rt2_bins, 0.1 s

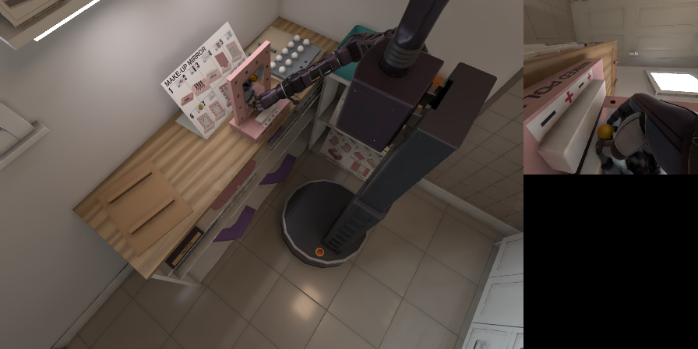R 504 -35 877, 75 12 -65, -2 99 16, 17, tips 13 18 104, 13 59 105, 6 36 59, -8 34 52, -18 33 48. Base. Camera -22 556 1817, 29 -32 -90, -79 -61 -4

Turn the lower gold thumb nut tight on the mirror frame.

0 129 128 127 94 127 127 202 128 128 128 128 128 128 128 128 128 128 128 128 128 128 128 128 128 128
